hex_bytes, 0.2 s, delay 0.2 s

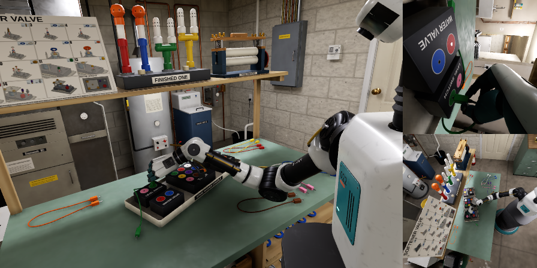R -223 458 810, -64 63 44, -61 -7 -79, 2, tips 15 35 124, 16 59 126, 6 44 66, -9 40 59, -21 40 53. Base. Camera 547, -2 32 95, 100 6 0

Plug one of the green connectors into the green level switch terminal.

7FC8027F2815802813F45800800800800800800800800800800800800800800800800800800
